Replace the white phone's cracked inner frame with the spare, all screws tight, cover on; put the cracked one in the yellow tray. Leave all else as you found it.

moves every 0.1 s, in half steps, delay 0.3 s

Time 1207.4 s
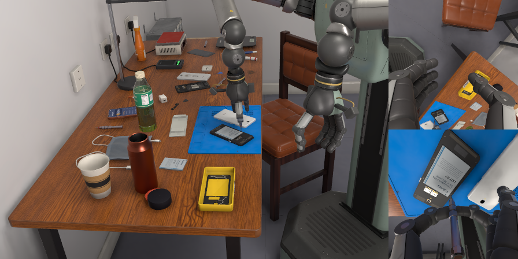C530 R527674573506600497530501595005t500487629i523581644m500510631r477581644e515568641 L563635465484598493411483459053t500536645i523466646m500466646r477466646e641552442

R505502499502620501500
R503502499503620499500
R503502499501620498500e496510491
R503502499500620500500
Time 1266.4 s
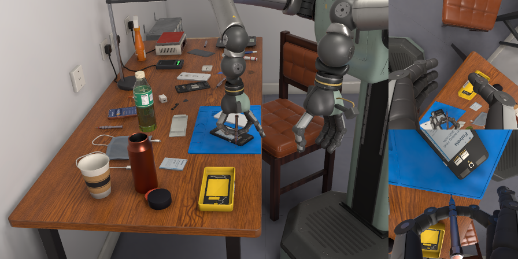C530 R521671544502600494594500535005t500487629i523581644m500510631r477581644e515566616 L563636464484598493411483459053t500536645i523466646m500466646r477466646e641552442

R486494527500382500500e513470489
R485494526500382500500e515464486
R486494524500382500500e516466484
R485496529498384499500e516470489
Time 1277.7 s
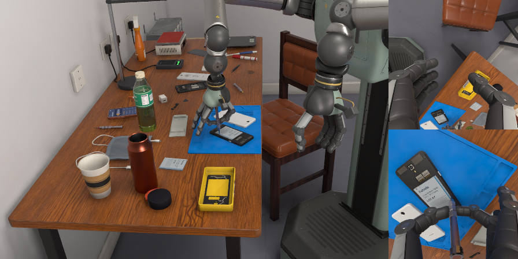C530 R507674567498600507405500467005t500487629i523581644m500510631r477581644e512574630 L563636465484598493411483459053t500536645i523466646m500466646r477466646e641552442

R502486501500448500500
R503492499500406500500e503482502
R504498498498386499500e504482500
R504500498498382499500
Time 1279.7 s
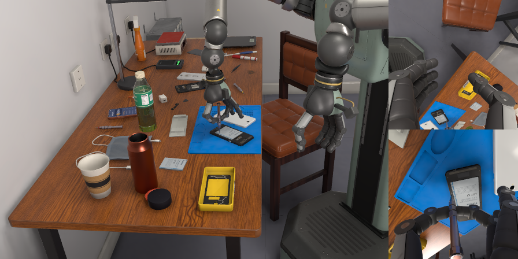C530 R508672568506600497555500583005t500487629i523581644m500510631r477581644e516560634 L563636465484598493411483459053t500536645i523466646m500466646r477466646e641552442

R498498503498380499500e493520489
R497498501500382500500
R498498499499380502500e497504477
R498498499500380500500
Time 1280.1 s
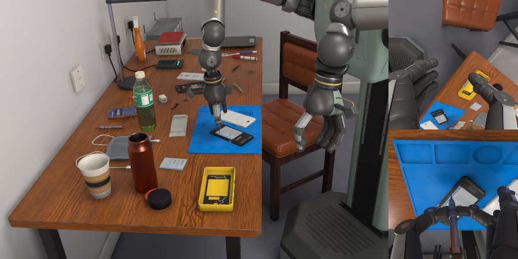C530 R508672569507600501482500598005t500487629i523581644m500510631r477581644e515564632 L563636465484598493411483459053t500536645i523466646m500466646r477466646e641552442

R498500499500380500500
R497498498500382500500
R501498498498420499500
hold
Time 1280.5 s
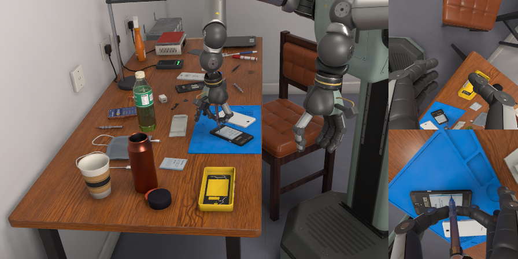C530 R507672568502600507407499537005t500487629i523581644m500510631r477581644e515562627 L563636465484598493411483459053t500536645i523466646m500466646r477466646e641552442

R501500503500494500500
hold
hold
R502506501
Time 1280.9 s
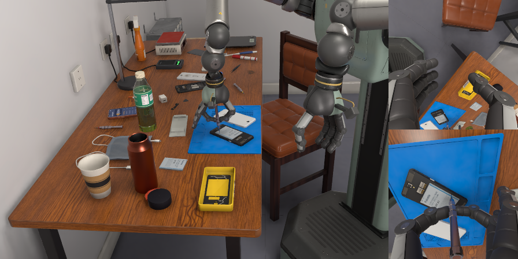C530 R507672568501600507401500513005t500487629i523581644m500510631r477581644e516560626 L563636465484598493411483459053t500536645i523466646m500466646r477466646e641552442

R503514502
R502512504
R501502503500508500500
R501502505500550500500
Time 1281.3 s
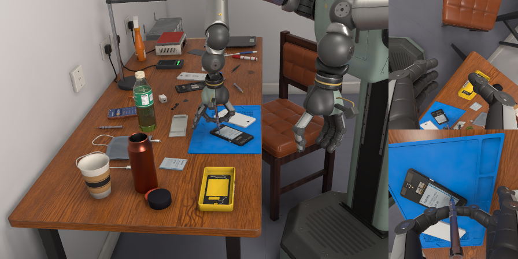C530 R507674568501600507401500513005t500487629i523581644m500510631r477581644e516561625 L563636465484598493411483459053t500536645i523466646m500466646r477466646e641552442

R501502505500594500500
R503502507500616500500
R503502507500620500500
R505502508500622500500e494526529
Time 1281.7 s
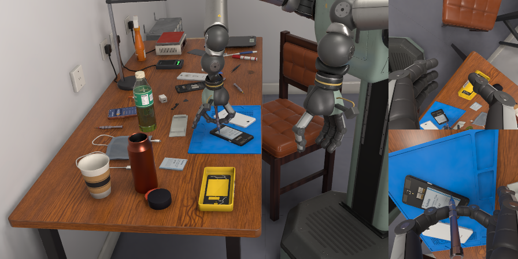C530 R507674568503600506411500547005t500487629i523581644m500510631r477581644e515564627 L563636464484598493411483458053t500536645i523466646m500466646r477466646e641552442

R506502506500622500500e496524526
R507502504502620501500
R505502503502620501500
R506502501500620500500
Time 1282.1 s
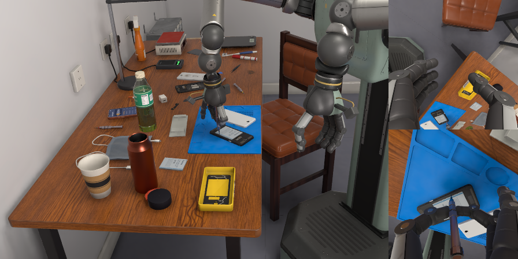C530 R508674569507600501480500598005t500487629i523581644m500510631r477581644e514569634 L563636465484598493411483459053t500536645i523466646m500466646r477466646e641552442

R506502501500620500500e498522522
R506502501500620500500
R505502499500622500500
R505502499500622500500
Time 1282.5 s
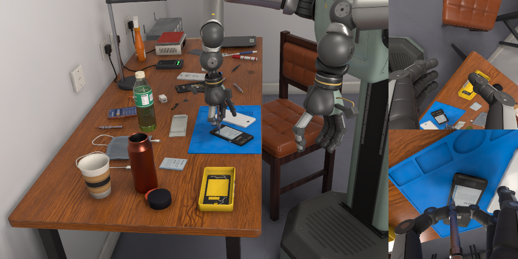C530 R508674569504600495572500570005t500487629i523581644m500510631r477581644e513575640 L563635465484598493411483459053t500536645i523466646m500466646r477466646e641552442

R504502498500622500500e498514499
R504502498500620500500
R502502497500620500500
R501502498501620498500e498492480
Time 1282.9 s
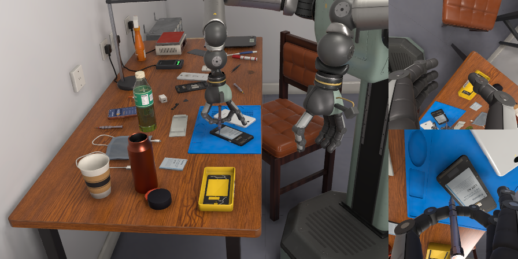C530 R509674568499600493600501499005t500487629i523581644m500510631r477581644e513579642 L563636465484598493411483459053t500536645i523466646m500466646r477466646e641552442

R499502497501620498500e498480471
R498502499500622500500e500480469
R498502499500620500500e501476468
R497502501500620500500e500482472
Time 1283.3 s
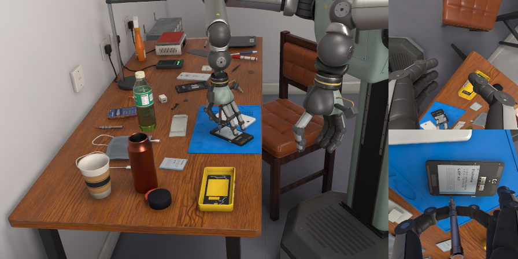C530 R508674567495600496562500421005t500487629i523581644m500510631r477581644e512577639 L563635465484598493411483459053t500536645i523466646m500466646r477466646e641552442

R497502501500620500500e501484470
R496502502500620500500e500492477
R498502503500622500500e499500483
R497502505500622500500e500496484
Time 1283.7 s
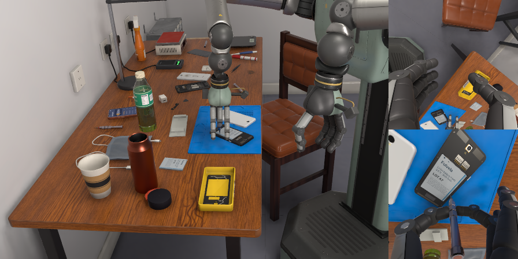C530 R507674567493600502467500405005t500487629i523581644m500510631r477581644e513573633 L563636465484598493411483459053t500536645i523466646m500466646r477466646e641552442

R497502505500612500500
R500502504500570500500
hold
R501500503500506500500
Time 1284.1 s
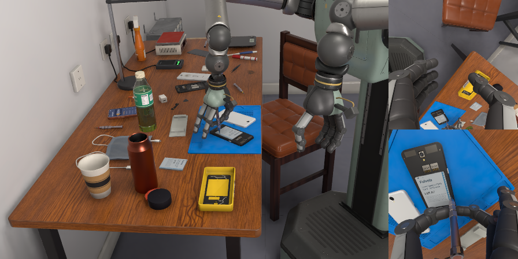C530 R507674567497600506408500460005t500487629i523581644m500510631r477581644e513572630 L563636464484598493411483458053t500536645i523466646m500466646r477466646e641552442

hold
hold
R501492503
R501486503499492502500
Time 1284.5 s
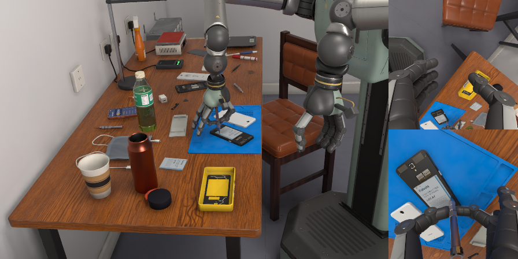C530 R507674568498600506406500465005t500487629i523581644m500510631r477581644e512573630 L563636465484598493411483459053t500536645i523466646m500466646r477466646e641552442

R502488501499450502500e505480496
R504494498500406500500e505476496
R504496498500386500500
R503498499500384500500
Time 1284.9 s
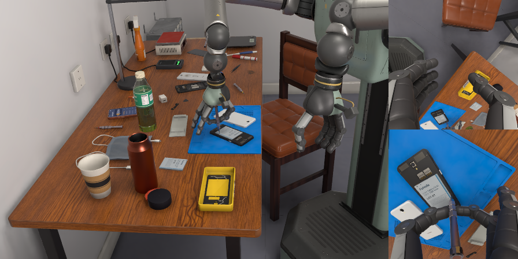C530 R507672568496600506413500450005t500487629i523581644m500510631r477581644e513571631 L563636465484598493411483459053t500536645i523466646m500466646r477466646e641552442

R504500500500382500500e505482508
R506498501500382500500
R506498501500382500500e506482510
R505498503500382500500
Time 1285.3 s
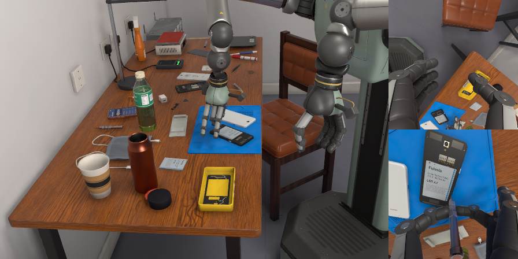C530 R507672567493600501493500400005t500487629i523581644m500510631r477581644e514567632 L563636465484598493411483459053t500536645i523466646m500466646r477466646e641552442

R504498505500382500500
R504500505499382497500e507484509
R504500505499382497500
R502498504500380500500
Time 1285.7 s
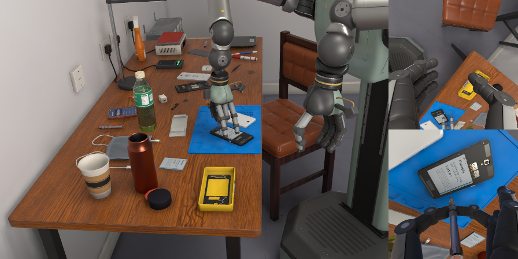C530 R508672567494600496565501424005t500487629i523581644m500510631r477581644e515564635 L563636465484598493411483459053t500536645i523466646m500466646r477466646e641552442

R501498505499380502500e506482494
R501498505499382502500
R501498505500384500500e500498496
R500498504500384500500e493518500
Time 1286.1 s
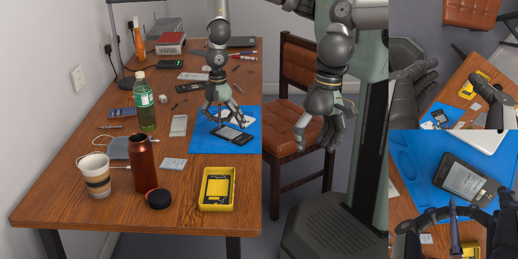C530 R509672568500600493600500503005t500487629i523581644m500510631r477581644e517560635 L563635465484598493411483459053t500536645i523466646m500466646r477466646e641552442

R499498506500384500500e492520498
R498498503498382499500e494514490
R499500502500382500500e493518489
R496498502500382500500e491524488
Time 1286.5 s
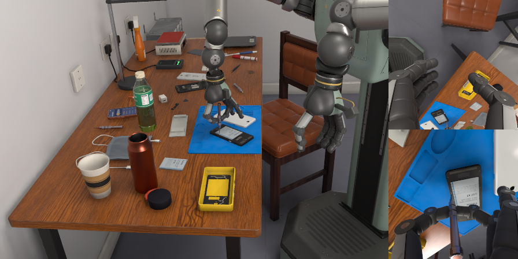C530 R508672569505600496562500578005t500487629i523581644m500510631r477581644e516561635 L563635465484598493411483459053t500536645i523466646m500466646r477466646e641552442

R496498502500382500500e494516483
R497498501500382500500e496508479
R500500500500380500500
R498500499500380500500
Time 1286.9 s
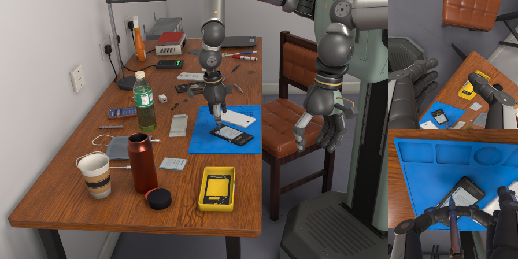C530 R507672569506600501479500598005t500487629i523581644m500510631r477581644e515564632 L563636465484598493411483459053t500536645i523466646m500466646r477466646e641552442

R498498499500382500500
R499498497500388500500
R500498500500426500500
R501498503498472499500
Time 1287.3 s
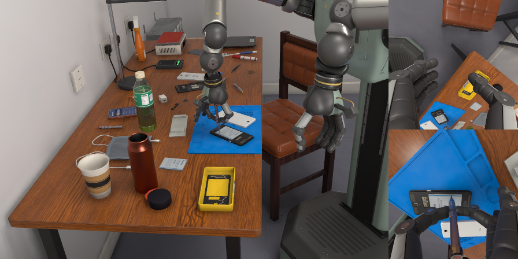C530 R507672568502600507406500535005t500487629i523581644m500510631r477581644e516562627 L563636465484598493411483459053t500536645i523466646m500466646r477466646e641552442

hold
hold
R502508501
R502514501
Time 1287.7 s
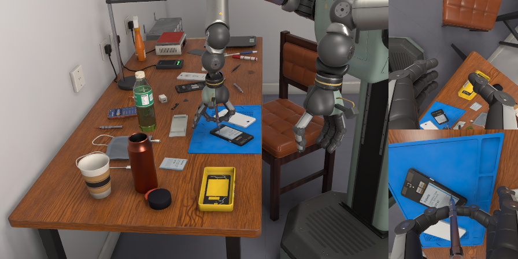C530 R507672568501600506401500513005t500487629i523581644m500510631r477581644e516560626 L563636465484598493411483459053t500536645i523466646m500466646r477466646e641552442

R502510501
R502502501500508500500e501500491
R502502504500550500500
R501502505500594500500e488536521
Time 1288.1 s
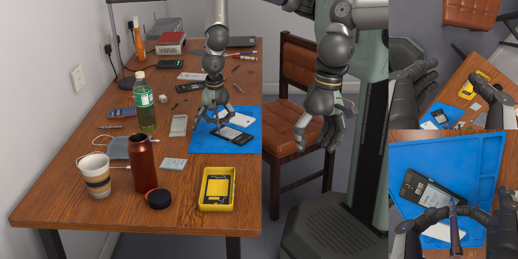C530 R507674568501600506401500513005t500487629i523581644m500510631r477581644e516561625 L563636464484598493411483458053t500536645i523466646m500466646r477466646e641552442

R503502507500616500500e484550535
R503502507500620500500
R505502508500620500500
R506502506502620501500
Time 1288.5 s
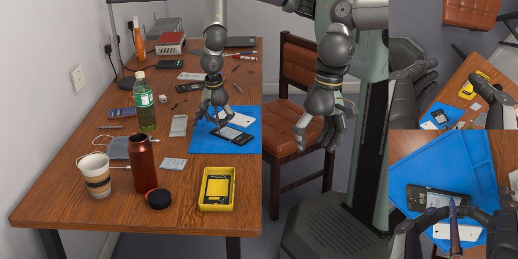C530 R507674569504600505424500565005t500487629i523581644m500510631r477581644e514566629 L563636464484598493411483459053t500536645i523466646m500466646r477466646e641552442

R505502503502620501500e496524526
R506502501500618500500e499514521
R506502501500620500500
R506502501500620500500
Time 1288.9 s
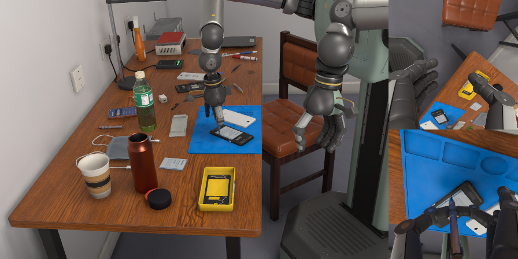C530 R508674569506600500503500600005t500487629i523581644m500510631r477581644e513572636 L563636465484598493411483458053t500536645i523466646m500466646r477466646e641552442

R506502501500620500500e499520518
R505502499500618500500
R505502499500620500500
R504502498500622500500
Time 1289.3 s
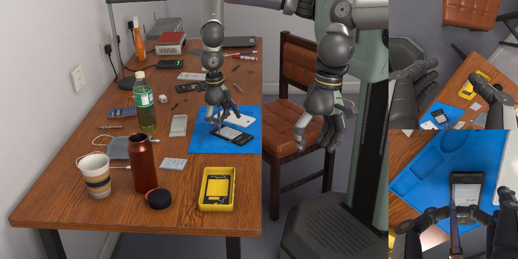C530 R508674569504600494579500561005t500487629i523581644m500510631r477581644e513576641 L563635465484598493411483459053t500536645i523466646m500466646r477466646e641552442

R502502497500620500500e497516493
R501502498500618500500
R501502498500618500500e498500480
R499502497500620500500e500478469
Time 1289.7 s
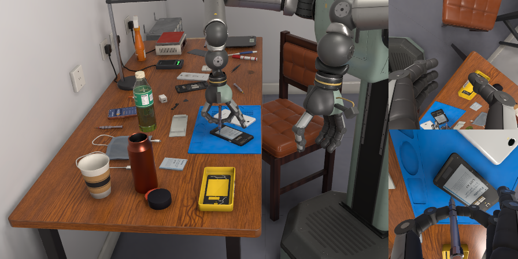C530 R509674568497600493594500466005t500487629i523581644m500510631r477581644e513580642 L563635465484598493411483459053t500536645i523466646m500466646r477466646e641552442

R498502499500620500500e501472468
R497502501500620500500e501476468
R497502501500620500500e501478468
R496502502500620500500e500486472
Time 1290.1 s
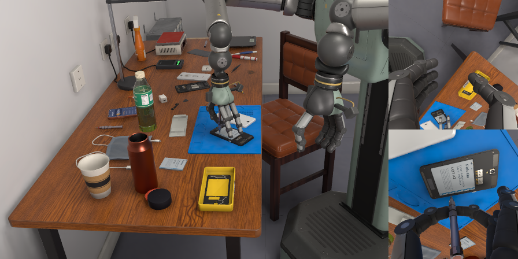C530 R508674567493600497543500410005t500487629i523581644m500510631r477581644e512576638 L563636465484598493411483459053t500536645i523466646m500466646r477466646e641552442

R496502502500620500500e501488475
R496502502500620500500e500494477
R497502505500618500500
R499502506500612500500
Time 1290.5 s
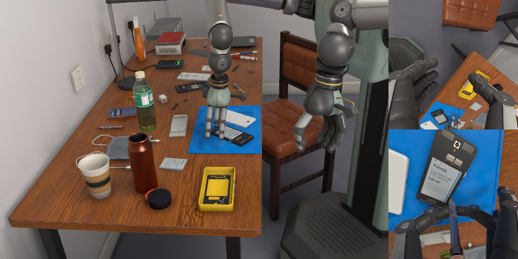C530 R507674567494600504447500415005t500487629i523581644m500510631r477581644e513572632 L563636465484598493411483459053t500536645i523466646m500466646r477466646e641552442

R500502504500572500500e498512496
R501502503500526500500
hold
hold
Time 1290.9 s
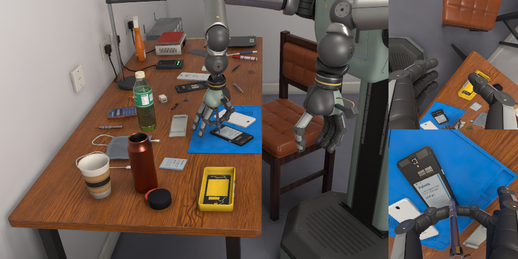C530 R507674568498600506407500464005t500487629i523581644m500510631r477581644e512574631 L563636465484598493411483459053t500536645i523466646m500466646r477466646e641552442

R501494503
R501486503500492500500e506474494
R500486500500450500500e508464491
R503492499500406500500e508470495
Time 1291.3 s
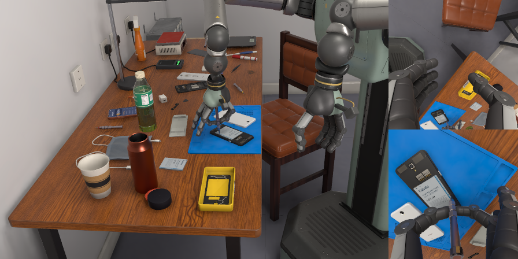C530 R507674568498600506406500465005t500487629i523581644m500510631r477581644e512574630 L563636465484598493411483459053t500536645i523466646m500466646r477466646e641552442

R505498499500384500500e503484502
R504498498498384499500
R504500500498382499500
R505500503500382500500
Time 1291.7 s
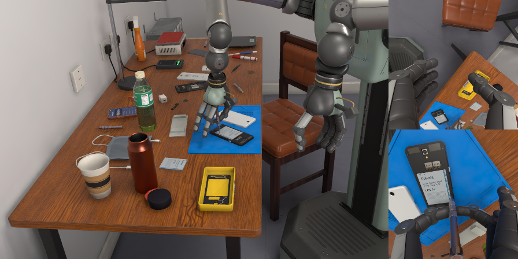C530 R507672567494600504441500419005t500487629i523581644m500510631r477581644e514568630 L563635464484598493411483459053t500536645i523466646m500466646r477466646e641552442

R506498501500382500500e506484510
R506498501500382500500
R505498503498382499500e507484509
R504498505498382499500
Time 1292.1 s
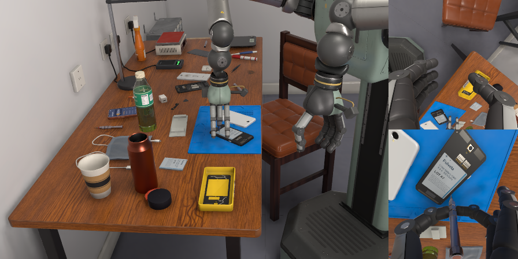C530 R508672567493600498536500407005t500487629i523581644m500510631r477581644e515565633 L563636465484598493411483459053t500536645i523466646m500466646r477466646e641552442

R501498505500382500500
R503500507500382500500e505484499
R501498505500382500500
R501496505500382500500
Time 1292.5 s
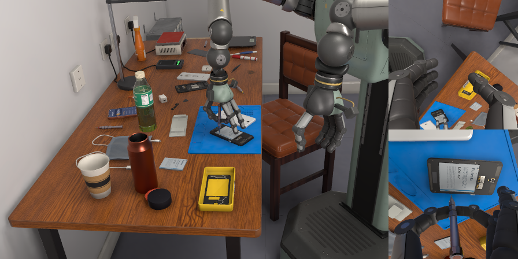C530 R509672567497600494591500459005t500487629i523581644m500510631r477581644e516562635 L563635465484598493411483459053t500536645i523466646m500466646r477466646e641552442

R501498505498382499500e501498494
R500498504498384499500e497508493
R497500505500386500500e492518498
R498500503500386500500e490526494
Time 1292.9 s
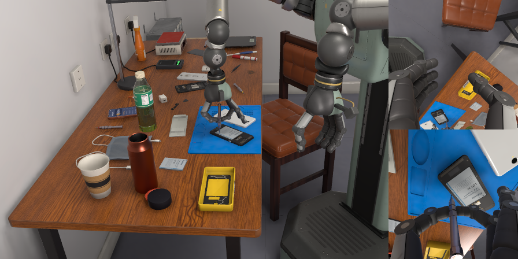C530 R509672568504600494584500554005t500487629i523581644m500510631r477581644e517559635 L563636465484598493411483459053t500536645i523466646m500466646r477466646e641552442

R498500503500386500500e491524492
R498498503500384500500e493520489
R499498502500382500500e494514483
R498498499498380499500e496506479
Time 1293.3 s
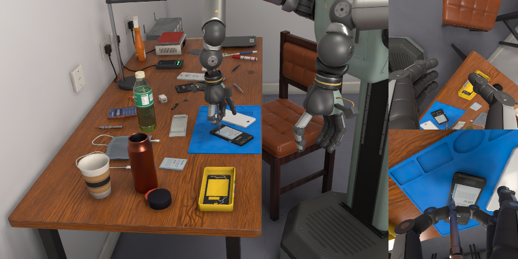C530 R508672569507600499524500597005t500487629i523581644m500510631r477581644e515563634 L563636465484598493411483459053t500536645i523466646m500466646r477466646e641552442

R498498499498382499500e499502478
R497498501500382500500
R498498499499382502500
R499498497500386500500
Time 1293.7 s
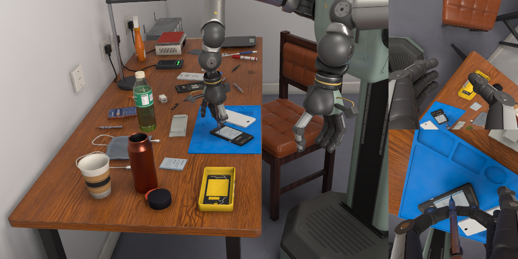C530 R507672569506600504440500580005t500487629i523581644m500510631r477581644e515565630 L563636465484598493411483459053t500536645i523466646m500466646r477466646e641552442

R500498500500422500500
R499498502500468500500
hold
hold
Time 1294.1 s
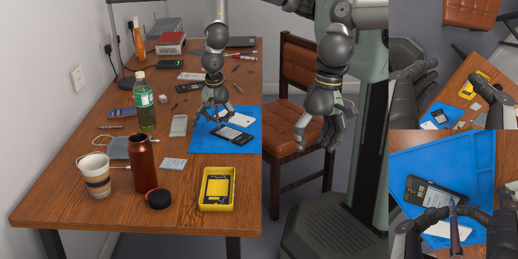C530 R507672568501600507401500516005t500487629i523581644m500510631r477581644e516561626 L563636464484598493411483458053t500536645i523466646m500466646r477466646e641552442

R503508502
R503516502
R502512501
R502502501498508499500
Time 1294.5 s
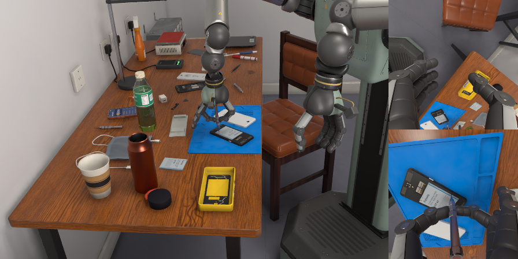C530 R507673568501600507401500513005t500487629i523581644m500510631r477581644e516561626 L563636465484598493411483459053t500536645i523466646m500466646r477466646e641552442

R502502504500548500500
R501502505500594500500
R503502507500616500500e491526523
R503502507500620500500
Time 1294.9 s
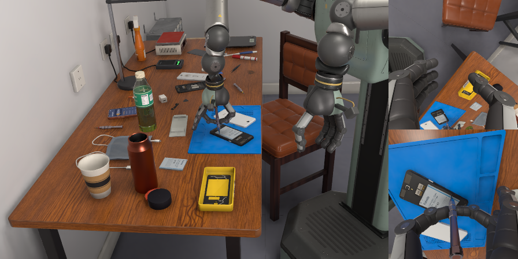C530 R507674568502600507404500528005t500487629i523581644m500510631r477581644e515563626 L563636465484598493411483459053t500536645i523466646m500466646r477466646e641552442

R504502505500620500500
R507502504500622500500
R507502504500620500500e496528530
R505502503502620501500e497522528
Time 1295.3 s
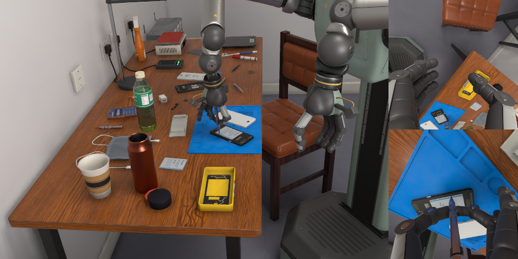C530 R507674569506600503459500591005t500487629i523581644m500510631r477581644e514568632 L563636465484598493411483459053t500536645i523466646m500466646r477466646e641552442

R506502501502620501500
R506502501500620500500
R506502501500620500500e499524518
R505502499500620500500
